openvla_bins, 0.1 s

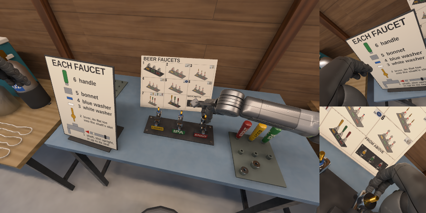R 213 52 640, 1 70 71, 10 -71 70, 22, tips 10 27 124, 24 67 125, 6 61 123, -11 43 56, -22 42 51. L -323 -20 295, 0 70 71, 16 70 -69, 96, tips 15 12 123, 21 -106 124, 4 -106 125, -13 -107 122, -28 -104 102. Base. Head -9 45. Camera 620, 0 -70 -71

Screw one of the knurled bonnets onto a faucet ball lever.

128 128 128 129 113 113 67 128 128 128 128 128 128 128 128 128 128 128 128 128 128 128 128 128 128 128 128 128 255 128 128 128 128 128 128 128 128 128 128 128 128 128 128 128 128 128 128 128 128
